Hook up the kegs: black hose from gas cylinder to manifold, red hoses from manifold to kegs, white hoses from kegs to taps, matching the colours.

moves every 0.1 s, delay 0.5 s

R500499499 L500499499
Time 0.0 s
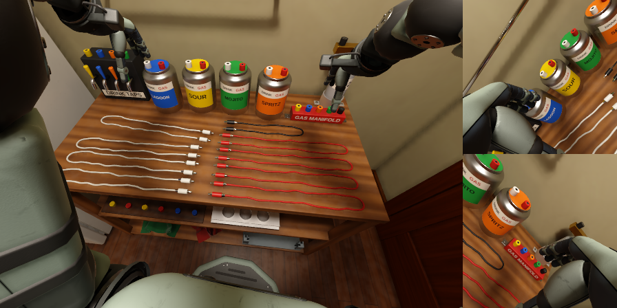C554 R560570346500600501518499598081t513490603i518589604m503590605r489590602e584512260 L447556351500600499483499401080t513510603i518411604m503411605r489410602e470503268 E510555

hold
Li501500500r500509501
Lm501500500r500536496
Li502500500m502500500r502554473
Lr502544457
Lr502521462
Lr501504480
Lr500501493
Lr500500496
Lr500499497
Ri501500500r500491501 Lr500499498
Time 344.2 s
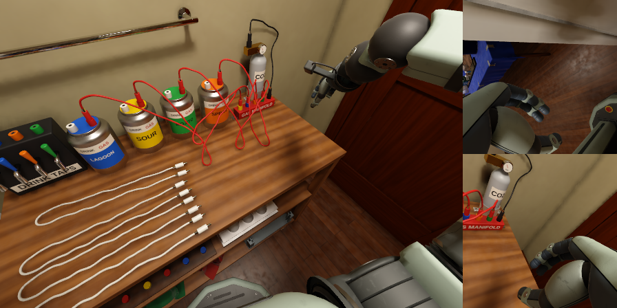C550 R560577368479596517543494590027t513520604i520559605m505559605r492534555e593521281 L387583219558581510532466588027t513480604i520441605m505441606r492466555e435505250 E484550

R499499499 L499501498
hold
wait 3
B499499503
B496496513
B490492528
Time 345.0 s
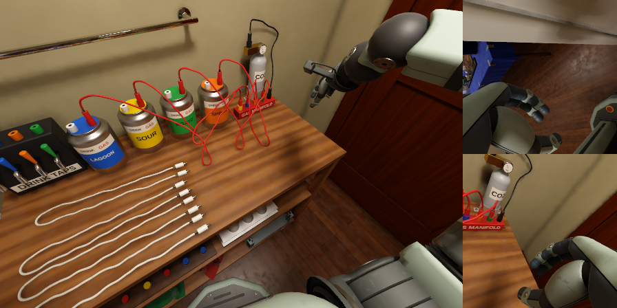C550 R559577368479596517543494590027t513520604i520559605m505559605r492534555e593520281 L386583218558581510532466588027t513480604i520441605m505441606r492466555e435505251 E484550

B485487543
B480483555
B477480565
B475478572
B475477575
B475478573
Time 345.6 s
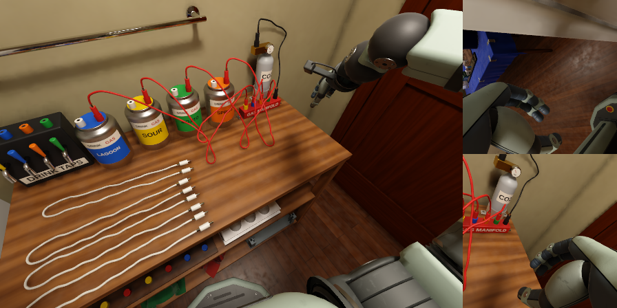C550 R560577368480596516543494590027t513520604i520559605m505559605r492534555e594520279 L387583218559581509532466588027t513480604i520441605m505441606r492466555e435505251 E484550

B476479569
B479481561
B483485550
B488490536
B493494520
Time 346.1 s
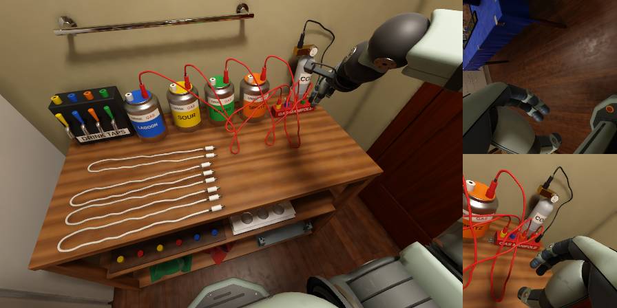C550 R559577368479596517543494590027t513520604i520559605m505559605r492534555e593520279 L386583218558581510532466588027t513480604i520441605m505441606r492466555e434505254 E484550

B500500510
B509511515
B518524531
B526536548
B531543559
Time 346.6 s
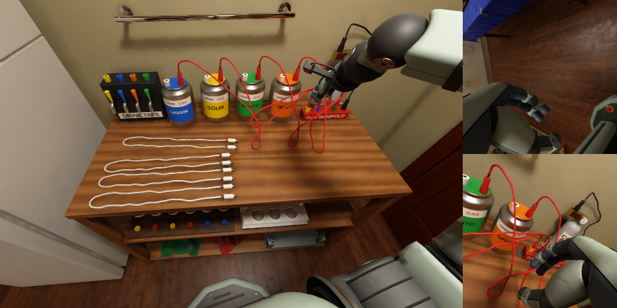C550 R559577368479596517543494590027t513520604i520559605m505559605r492534555e592520281 L386583219558581510532466588027t513480604i520441605m505441606r492466555e434505252 E484550

L496502500 B533547564
B532546562
B528539553
B521529540
B511516523
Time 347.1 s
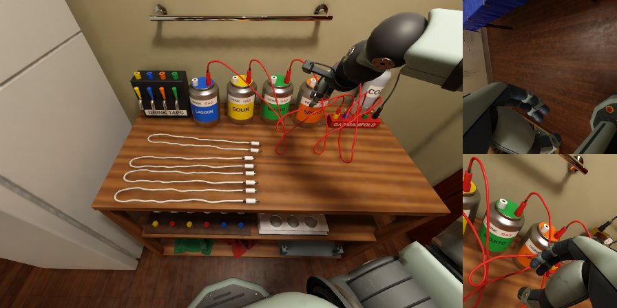C550 R558577368479596517543494590027t513520604i520559605m505559605r492534555e595520278 L385583218558581510532466588027t513480604i520441605m505441606r492466555e436505251 E484550

hold
hold
hold
hold
hold
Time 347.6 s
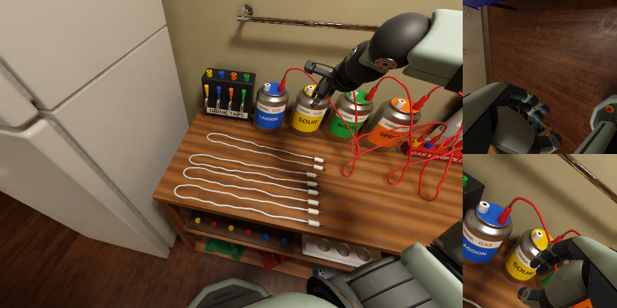C550 R560577367480597517543493590027t513520604i520559605m505559605r492534555e597520278 L387584218559580510532466588027t513480604i520441605m505441606r492466555e438505250 E484550

hold
hold
hold
hold
hold
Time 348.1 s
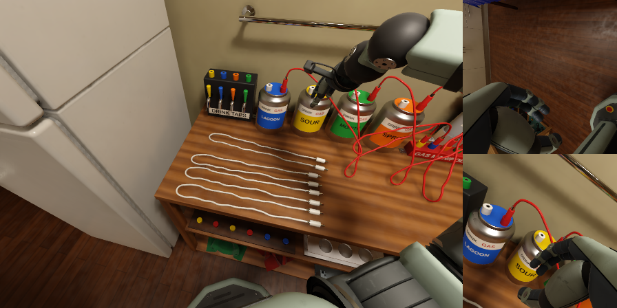C550 R559577368479596517543494590027t513520604i520559605m505559605r492534555e593520281 L386583218558581510532466588027t513480604i520441605m505441606r492466555e434505251 E484550

E498500
E481500
E452500
E418500
E395500
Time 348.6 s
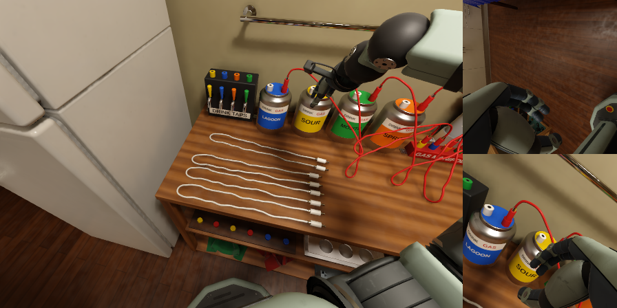C550 R559577368479596517543494590027t513520604i520559605m505559605r492534555e593520281 L386583218558581510532466588027t513480604i520441605m505441606r492466555e434505251 E484550

E391500
E407500
E440500
hold
hold
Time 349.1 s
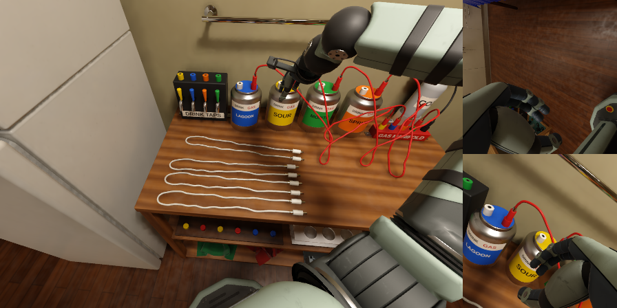C550 R530577377476596512523494597027t513520604i520559605m505559605r492534555e581520299 L392583195555581522513466593027t513480604i520441605m505441606r492466555e432505237 E472550

hold
hold
hold
hold
R510499503500500498500e505505503
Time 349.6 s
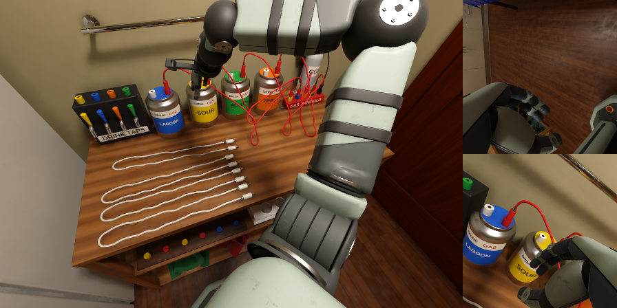C550 R473577378474596502485494599027t513520604i520559605m505559605r492534555e550520325 L413583157543581541477466591027t513480604i520441605m505441606r492466555e435505211 E450550

R520499509500499496500e511513508
R530499515501498493500e516521513
R536501518501498491500e516523513
R535510517500498490500e512519511
R529522515500498490500e507515508
R518535510501499490500e501513509
R509544505501499491500
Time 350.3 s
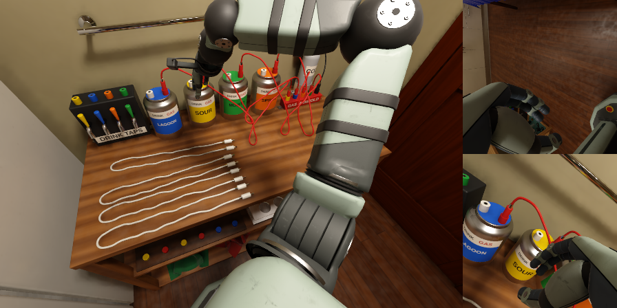C550 R476577380476597502484494599027t513520604i520559605m505559605r492534555e552523327 L414583157543581541477466591027t513480604i520441605m505441606r492466555e435505211 E449550

R504549502501499492500
R502549501500499493500
R502549501500498493500
R501548501501498494500
R501543500501499495500
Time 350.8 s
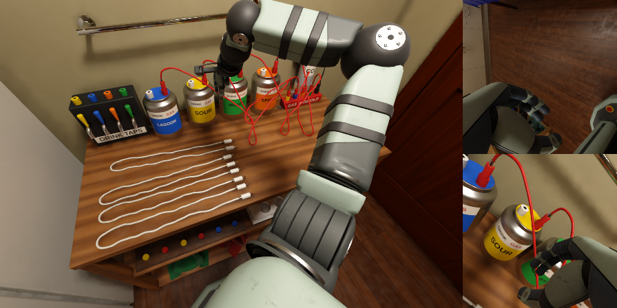C550 R491586388493600502480497598027t513520604i520559605m505559605r492534555e557533332 L414583157543581541477466591027t513480604i520441605m505441606r492466555e435505211 E449550

R501537500500499495500
R501530500500499496500
R501522500501500497500
R501511500
hold
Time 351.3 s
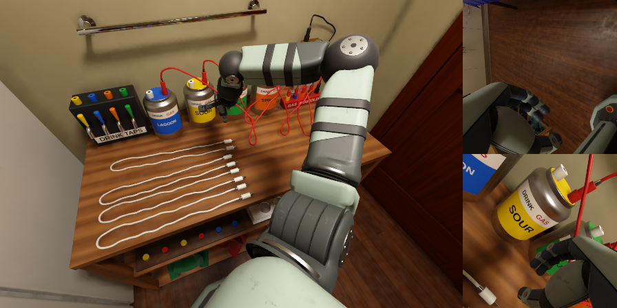C550 R493612390507600503477499597027t513520604i520559605m505559605r492534555e552538338 L414583157543581541477466591027t513480604i520441605m505441606r492466555e435505211 E449550

hold
hold
hold
R503510498499501503500
R506521497498502506500
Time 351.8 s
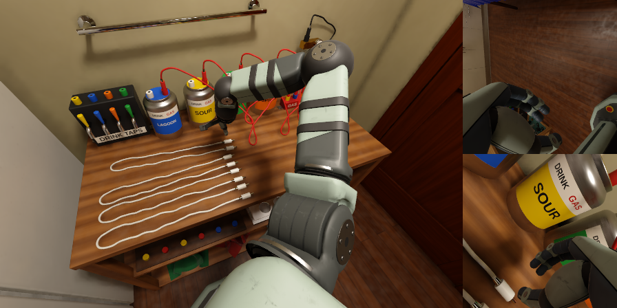C550 R494626390513599504476500597027t513520604i520559605m505559605r492534555e545541341 L414583157543581541477466591027t513480604i520441605m505441606r492466555e435505210 E449550

R507529497498502506500e513522505
R506529498499501504500
R503524499
R501515499500500501500
R500506499
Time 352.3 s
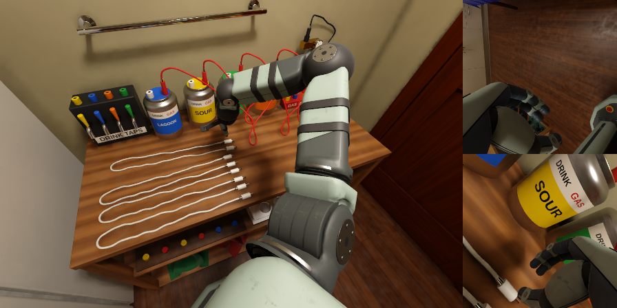C550 R495629390511599502477500597027t513520604i520559605m505559605r492534555e547543342 L414584157543581541477466591027t513480604i520441605m505441606r492466555e435505211 E449550

hold
R501501498
R501501498500500500500
hold
hold
